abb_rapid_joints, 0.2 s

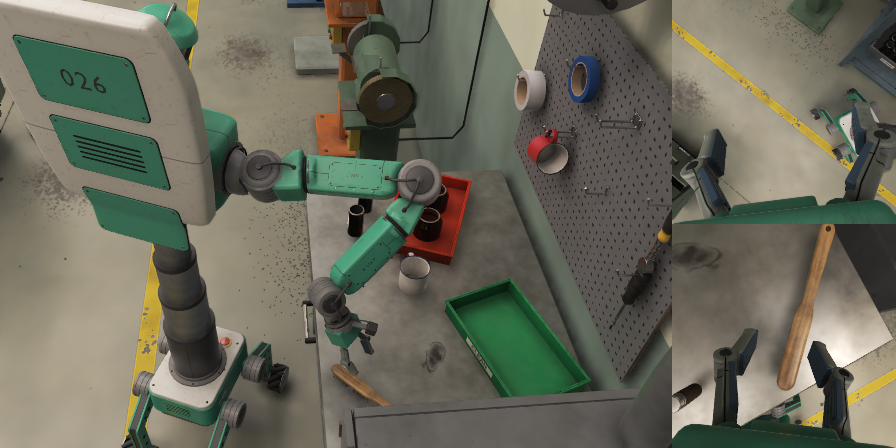R joints 118 74 -78 136 -41 73 -118, -168 -605 108, -7 -45 -89, -95 30 -8, 56. L joints 166 -6 -25 143 79 -28 69, 370 352 332, 41 -14 -90, -30 -95 1, 116. Torso joints 460. Base. Camera -1051 -792 1494, 67 20 -71, 31 -95 2
T_ROB_R: MoveAbsJ [118.0,73.6,-78.4,136.2,-40.6,73.3,-117.7], vmax, fine, tool0;
T_ROB_R: g_MoveTo 56.0;
T_ROB_L: MoveAbsJ [166.1,-5.7,-24.8,142.6,79.1,-27.7,68.8], vmax, fine, tool0;
T_ROB_L: g_MoveTo 116.0;
Set_torso [460.4];
Set_base [0.0,0.0,0.0];

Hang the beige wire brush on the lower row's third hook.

T_ROB_R: MoveAbsJ [117.4,76.8,-76.3,135.5,-36.3,70.8,-121.3], vmax, fine, tool0;
T_ROB_L: MoveAbsJ [166.0,-5.7,-24.8,142.5,79.2,-27.7,68.8], vmax, fine, tool0;
Set_base [-0.1,0.1,0.0];
